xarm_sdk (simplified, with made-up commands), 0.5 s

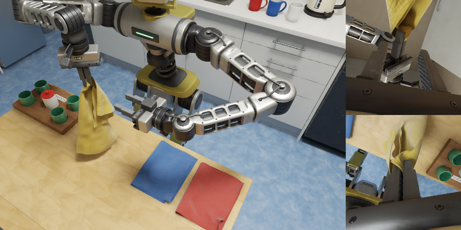R 378 -42 1150, 0 0 -100, 63 -77 0, 2. L 376 101 1130, 0 -100 -3, 100 0 0, 44. Base. Camera 807 524 1691, -60 -35 -72, -51 86 1
right.set_servo_cartesian([378.0, -41.6, 1150.3, 179.8, 0.1, 39.2])
right.set_gripper_position(18)
left.set_servo_cartesian([376.4, 100.7, 1129.9, 172.2, 88.4, 82.4])
left.set_gripper_position(340)
base.move(0.0, 0.0, 0.0)

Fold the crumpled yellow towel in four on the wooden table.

right.set_servo_cartesian([378.1, -42.0, 1155.2, 179.8, 0.1, 60.2])
right.set_gripper_position(0)
left.set_servo_cartesian([375.4, 76.8, 1147.2, 177.4, 89.1, 87.6])
left.set_gripper_position(278)
base.move(-0.1, 0.0, 0.0)
